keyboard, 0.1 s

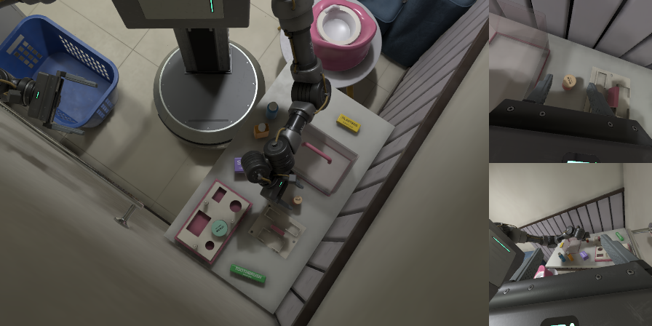R -378 1015 312, 96 13 -24, -26 18 -95, 110. L 172 1375 132, 62 71 -34, -48 0 -88, 66. Base. Camera 1445, 1 99 17, 100 -1 0

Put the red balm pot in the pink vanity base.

L> d1 f2
